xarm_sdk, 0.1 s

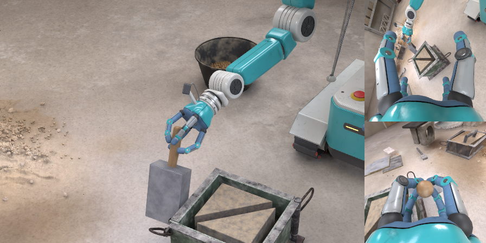R 675 -308 272, 94 -8 -34, -33 -53 -78, 21, tips 0 -12 120, 12 0 119, 0 22 121, -22 0 122. L 474 112 412, 6 -88 -47, -100 -1 -9, 126, tips 0 73 123, 73 0 123, 0 -73 123, -73 0 123. Camera 1572 462 1168, -63 -52 -58, -62 79 -3
right.set_servo_cartesian([675.3, -307.9, 272.0, -113.3, -31.3, -82.2])
right.set_gripper_position(140)
right.move_thumb(0.0, -11.9, 119.7)
right.move_index(11.7, 0.0, 119.5)
right.move_middle(0.0, 22.2, 121.4)
right.move_ring(-22.1, 0.0, 121.6)
left.set_servo_cartesian([473.6, 112.0, 412.1, -168.9, -61.1, -98.9])
left.set_gripper_position(850)
left.move_thumb(0.0, 72.7, 123.1)
left.move_index(72.8, 0.0, 123.1)
left.move_middle(0.0, -72.8, 123.1)
left.move_ring(-72.8, 0.0, 123.1)

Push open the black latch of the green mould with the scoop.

right.set_servo_cartesian([671.7, -308.3, 267.2, -110.8, -31.5, -83.6])
right.set_gripper_position(36)
right.move_thumb(-2.0, -6.8, 116.2)
right.move_index(1.5, 11.0, 113.7)
right.move_middle(-8.0, -14.0, 94.8)
right.move_ring(13.8, 9.0, 95.0)
left.set_servo_cartesian([473.4, 112.1, 412.3, -168.8, -61.1, -99.0])
